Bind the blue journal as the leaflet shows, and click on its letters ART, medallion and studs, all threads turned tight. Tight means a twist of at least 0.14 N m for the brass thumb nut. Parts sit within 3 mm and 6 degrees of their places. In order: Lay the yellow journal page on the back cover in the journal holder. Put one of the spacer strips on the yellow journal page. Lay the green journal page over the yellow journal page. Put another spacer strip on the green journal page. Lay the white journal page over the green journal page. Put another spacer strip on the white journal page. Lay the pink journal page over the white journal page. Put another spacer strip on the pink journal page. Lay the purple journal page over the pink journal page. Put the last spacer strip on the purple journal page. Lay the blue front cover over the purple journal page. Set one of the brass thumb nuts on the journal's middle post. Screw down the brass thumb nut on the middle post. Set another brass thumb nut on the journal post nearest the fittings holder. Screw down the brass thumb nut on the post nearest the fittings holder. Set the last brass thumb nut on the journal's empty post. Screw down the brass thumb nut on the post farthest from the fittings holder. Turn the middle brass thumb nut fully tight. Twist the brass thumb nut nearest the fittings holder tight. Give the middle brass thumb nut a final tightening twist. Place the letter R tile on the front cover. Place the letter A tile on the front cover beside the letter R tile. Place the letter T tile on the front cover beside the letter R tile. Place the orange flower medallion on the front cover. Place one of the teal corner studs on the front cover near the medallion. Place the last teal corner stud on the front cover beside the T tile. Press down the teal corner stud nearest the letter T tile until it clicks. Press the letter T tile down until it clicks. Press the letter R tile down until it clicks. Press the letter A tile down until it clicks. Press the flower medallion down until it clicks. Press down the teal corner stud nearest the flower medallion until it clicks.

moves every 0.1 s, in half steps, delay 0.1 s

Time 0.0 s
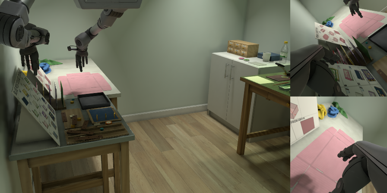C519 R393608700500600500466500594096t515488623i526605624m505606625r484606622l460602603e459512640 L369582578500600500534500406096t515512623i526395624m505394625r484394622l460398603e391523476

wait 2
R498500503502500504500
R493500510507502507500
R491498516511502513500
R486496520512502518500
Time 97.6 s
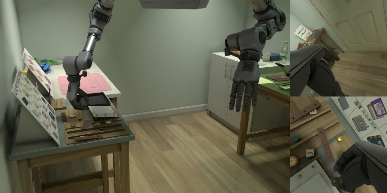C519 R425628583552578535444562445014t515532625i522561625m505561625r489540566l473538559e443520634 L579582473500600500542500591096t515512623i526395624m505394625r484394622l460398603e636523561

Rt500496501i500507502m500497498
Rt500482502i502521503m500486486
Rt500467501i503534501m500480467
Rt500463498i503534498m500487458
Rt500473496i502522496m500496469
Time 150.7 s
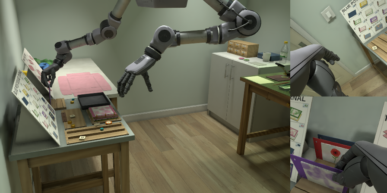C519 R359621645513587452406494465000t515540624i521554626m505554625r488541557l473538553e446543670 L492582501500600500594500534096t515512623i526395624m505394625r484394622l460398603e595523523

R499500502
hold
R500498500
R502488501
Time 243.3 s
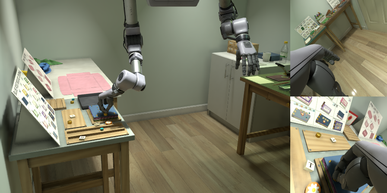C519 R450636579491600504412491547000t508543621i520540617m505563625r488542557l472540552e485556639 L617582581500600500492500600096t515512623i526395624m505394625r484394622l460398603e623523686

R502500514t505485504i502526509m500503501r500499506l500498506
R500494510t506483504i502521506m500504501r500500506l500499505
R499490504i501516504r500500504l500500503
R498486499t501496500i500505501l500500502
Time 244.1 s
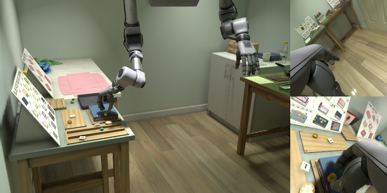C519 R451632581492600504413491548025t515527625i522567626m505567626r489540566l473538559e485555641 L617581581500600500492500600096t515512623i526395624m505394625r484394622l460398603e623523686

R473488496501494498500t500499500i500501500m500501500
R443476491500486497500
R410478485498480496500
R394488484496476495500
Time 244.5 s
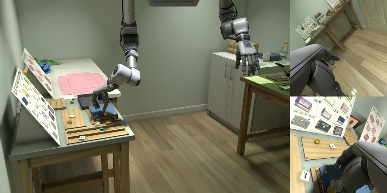C519 R437629578494600502408494538027t515526625i522568626m505567626r489540566l473538559e475554643 L617581581500600500492500600096t515512623i526395624m505394625r484394622l460398603e623523686

R382500480496474495500
R383516481497474493500
R393534481497476493500
R403546485496480495500
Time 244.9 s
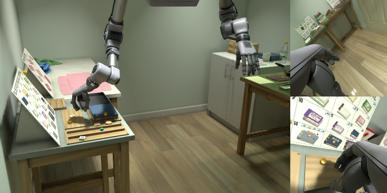C519 R415632575499600500402499522027t515526625i522568626m505567626r489540566l473538559e452550643 L617581581500600500492500600096t515512623i526395624m505394625r484394622l460398603e623523686

R443538491497488498500
R482524497
hold
hold
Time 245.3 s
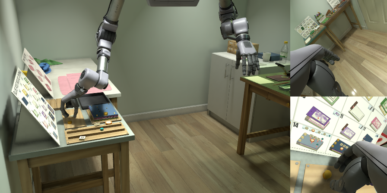C519 R408638573500600499401500517027t515526625i522568626m505567626r489540566l473538559e448549640 L617581581500600500492500600096t515512623i526395624m505394625r484394622l460398603e623523686

hold
hold
R501504496
R499508492
R498512486
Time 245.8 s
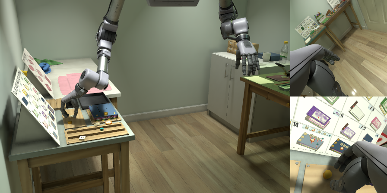C519 R407639573500600499401500517027t515526625i522568626m505567626r489540566l473538559e448550638 L617581581500600500492500600096t515512623i526395624m505394625r484394622l460398603e623523686

R498514486502500501500
R499514487
R499514492
R498514496
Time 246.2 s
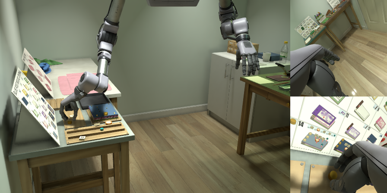C519 R407641570499600499401499517027t515526625i522568626m505567626r489540566l473538559e450552634 L617581581500600500492500600096t515512623i526395624m505394625r484394622l460398603e623523686

R498512499
R500510500
R500508500
hold
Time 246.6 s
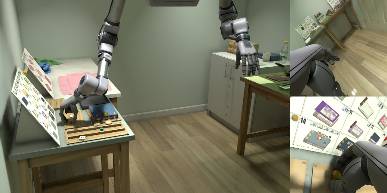C519 R407644570499600499401499517027t515526625i522568626m505567626r489540566l473538559e451552633 L617582581500600500492500600096t515512623i526395624m505394625r484394622l460398603e623523686

hold
hold
Rt500504500i500496500m500496500
Rt500506500i499494500m500494500
Ri499494500m500494500
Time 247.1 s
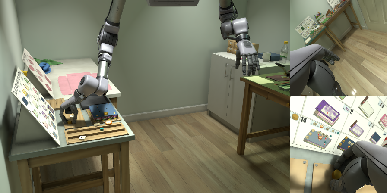C519 R407644570499600499401499517021t515528625i522565626m505564626r489540566l473538559e451552633 L617582581500600500492500600096t515512623i526395624m505394625r484394622l460398603e623523686

Rt500506500i499494500m500494500
Rt500505500i499494500m500494500
Rt501503499i500498499m500498499
Rt501507498i500497499m500497498r500500499l500500499
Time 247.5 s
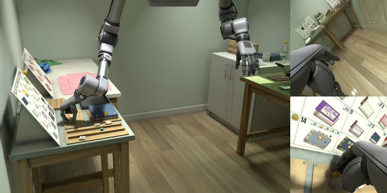C519 R407644570499600499401499517015t515530625i522560626m505560626r489540566l473538559e451552633 L617582581500600500492500600096t515512623i526395624m505394625r484394622l460398603e623523686

Rt501512496i500496498m500496497r500500497l500500497
hold
Rt501512497i500494498m500495498r500500497l500500498
Rm500494498r500500497l500500498
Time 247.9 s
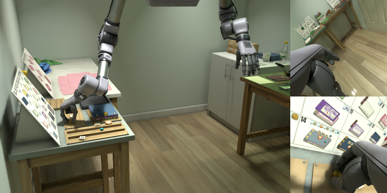C519 R407644570499600499401499517013t515532624i522560625m505560625r489540563l473538557e451552633 L617582581500600500492500600096t515512623i526395624m505394625r484394622l460398603e623523686

Rl500500498
Rr500500497l500500498
R500498500
R500494500r500501497l500501498
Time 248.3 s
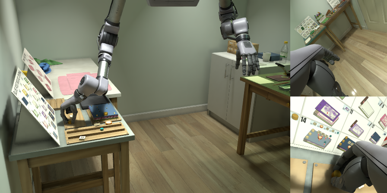C519 R407644570499600499401499517013t515532624i522560625m505560626r489540559l473538554e451552633 L617582581500600500492500600096t515512623i526395624m505394625r484394622l460398603e623523686

R497490500
R497486500
R500484500r500501498l500501498
R500484500501498498500
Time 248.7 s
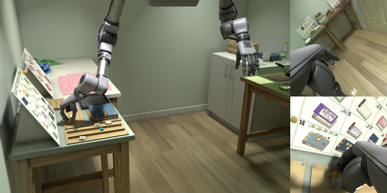C519 R407641570499600499401499517013t515532624i522560625m505560626r488541557l473539552e450551634 L617582581500600500492500600096t515512623i526395624m505394625r484394622l460398603e623523686

R504488505511488495500
R512492514527470490500
R520496517538458485500
R522498521544454482500
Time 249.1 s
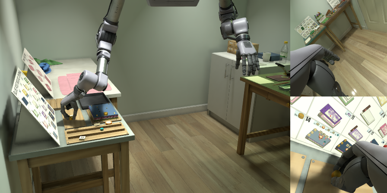C519 R409639573504598517400505498013t515532624i522560625m505560626r488542556l472539551e448550636 L617582581500600500492500600096t515512623i526395624m505394625r484394622l460398603e623523686

R523496519544452482500
R522494518541452480500
R521494519539452479500
R518492520539452479500
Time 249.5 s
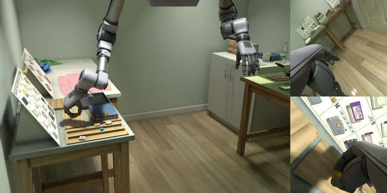C519 R414638579506587549408524468013t515532624i522560625m505560626r488542556l472539551e448551635 L617582581500600500492500600096t515512623i526395624m505394625r484394622l460398603e623523686

R519492521539450476500
R519492518537450475500
R517490517535450475500
R516488516533450474500
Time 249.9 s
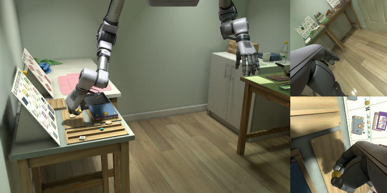C519 R418635584496570571432551447013t515532624i522560625m505560626r488542556l472539551e449551634 L617582581500600500492500600096t515512623i526395624m505394625r484394622l460398603e623523686

R514488515533452474500
R512488514534450473500t500510497r500501500l500501500
R514488512531448470500
R512490511529450469500
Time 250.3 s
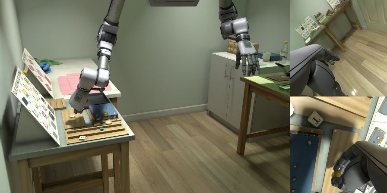C519 R420632587479553582466575443013t514532624i522560625m505560626r488543556l472540551e449552633 L617582581500600500492500600096t515512623i526395624m505394625r484394622l460398603e623523686

R511490508529450469500
R509490504528448468500
R508490506525448469500
R508490506523448467500
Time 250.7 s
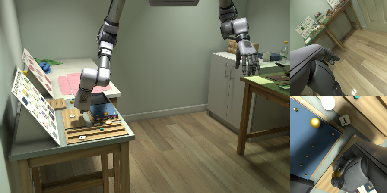C519 R421629589459544580506589455013t514532624i522560625m505560626r488543556l472540551e450552631 L617582581500600500492500600096t515512623i526395624m505394625r484394622l460398603e623523686

R509490501523450465500
R508492499523448465500
R507492497520448465500
R508494499520448465500
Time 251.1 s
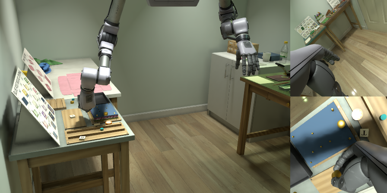C519 R423628588441545567544588479013t514532624i522560625m505560626r488543556l472540551e450553630 L617582581500600500492500600096t515512623i526395624m505394625r484394622l460398603e623523686

R505494496517450466500
R509498494517450463500
R510498493515450462500
R513500492515448462500
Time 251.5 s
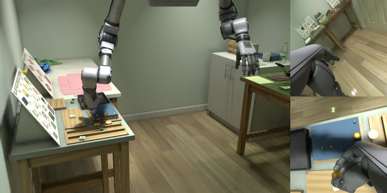C519 R424627586433555549568573511013t514532624i522560625m505560626r488543556l472540551e451553629 L617582581500600500492500600096t515512623i526395624m505394625r484394622l460398603e623523686

R511500491513448460500
R514500490513448460500
R515500489511450461500
R518504488509450460500
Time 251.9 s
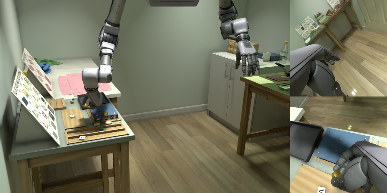C519 R428628583436572528575548546013t514532624i522560625m505560626r488543556l472540551e452554628 L617582581500600500492500600096t515512623i526395624m505394625r484394622l460398603e623523686

R517504490507450459500
R520504489507450459500
R520504489506450460500
R524504487506450457500
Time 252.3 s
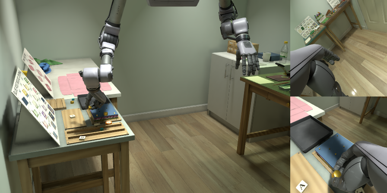C519 R432630581454588511563523574013t514532624i522560625m505560626r488543556l472540551e453554627 L617582581500600500492500600096t515512623i526395624m505394625r484394622l460398603e623523686

R525504489504452456500
R527504490501452457500
R529504491501450457500
R529504491501452457500
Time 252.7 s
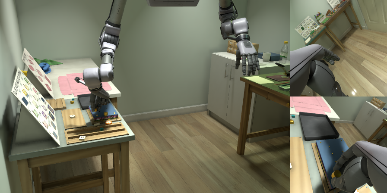C519 R441631578487599501531504595013t514532624i522560625m505560626r488543556l472540551e454554626 L617582581500600500492500600096t515512623i526395624m505394625r484394622l460398603e623523686

R521506491501462464500
R511510495501480481500
R504510498500492493500
hold
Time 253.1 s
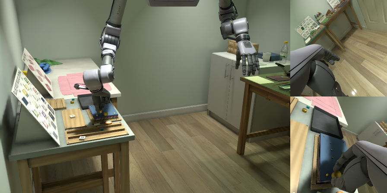C519 R443633577500600500518500598013t514532624i522560625m505560626r488543556l472540551e455555624 L617582581500600500492500600096t515512623i526395624m505394625r484394622l460398603e623523686

hold
hold
R494502501502500501500t502512496i500493498m500493497
R488504504t502515496i499492498m500492497
R482506502503500500500
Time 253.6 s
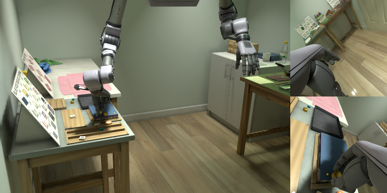C519 R443633577500600501518499598013t515532624i522560625m505560626r488543556l472540551e454555623 L617582581500600500492500600096t515512623i526395624m505394625r484394622l460398603e623523686

R480506503
R486506502502500501500
R496508502
R500508500
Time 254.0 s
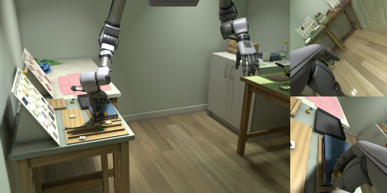C519 R439635578500600502518498598012t515532625i522560626m505560626r488543556l472540551e453555622 L617582581500600500492500600096t515512623i526395624m505394625r484394622l460398603e623523686

R500506500
R500506500
R501506498
hold
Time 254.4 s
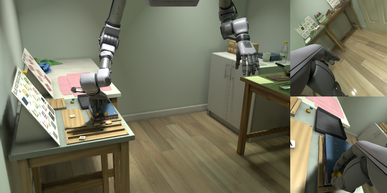C519 R439636577500600502518498598012t515532625i522560626m505560626r488543556l472540551e453555621 L617582581500600500492500600096t515512623i526395624m505394625r484394622l460398603e623523686

hold
hold
R500502500500530500500
R499504502500562500500
